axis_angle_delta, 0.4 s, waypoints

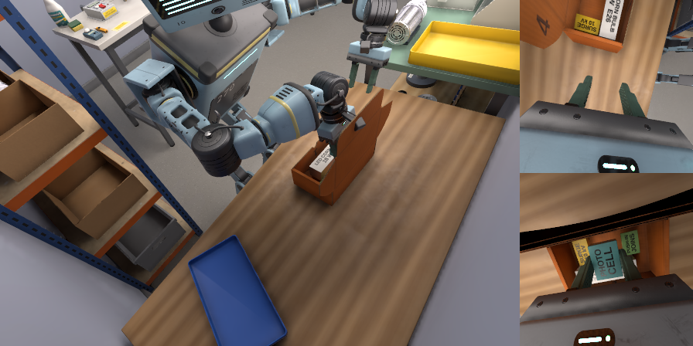R 576 -61 117, 21 -1 -98, -8 -100 0, 44. L 518 158 167, -1 -36 -93, -100 6 -1, 50. Base. Camera 828 -565 776, -50 38 -78, 77 60 -20

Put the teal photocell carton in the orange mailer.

right position: 0.1 0.5 -3.9; rotation: -0.15 0.58 0.80 0.7; gripper: 4.2
left position: 0.0 0.0 0.0
base: 0.0 0.0 0.0
